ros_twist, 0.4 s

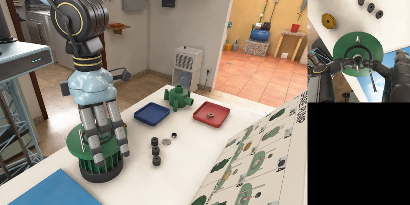R 624 -82 141, -1 0 -100, 79 -61 0, 21, tips 0 -24 158, 30 110 169, 0 20 160, -30 107 171. Base. Camera 896 -412 467, -29 81 -51, 94 35 3

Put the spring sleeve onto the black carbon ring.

twist: {linear: {x: 0.000, y: 0.000, z: 0.120}, angular: {x: 0.00, y: 0.00, z: -0.02}}
gripper: {position: 0.028}
thumb: {thumb_x: 0.000, thumb_y: 0.000, thumb_z: 0.000}
index: {index_x: 0.000, index_y: 0.015, index_z: -0.015}
middle: {middle_x: 0.000, middle_y: 0.000, middle_z: 0.000}
ring: {ring_x: 0.000, ring_y: 0.009, ring_z: -0.007}
cmd_vel: {linear: {x: 0.000, y: 0.000}, angular: {z: 0.000}}
